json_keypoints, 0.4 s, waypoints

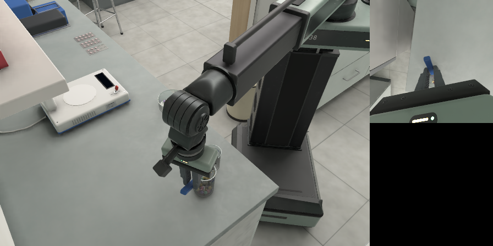R 692 -395 142, -10 3 -99, -31 -95 0, 15. Camera 1092 -348 767, -68 -11 -72, -14 99 -1
{"arm": {"points": [703.9, -399.0, 261.6, 697.4, -378.6, 142.3, 686.6, -411.5, 142.3]}}

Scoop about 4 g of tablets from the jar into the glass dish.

{"arm": {"points": [721.3, -403.9, 264.2, 701.5, -387.9, 146.5, 695.2, -406.9, 146.7]}}
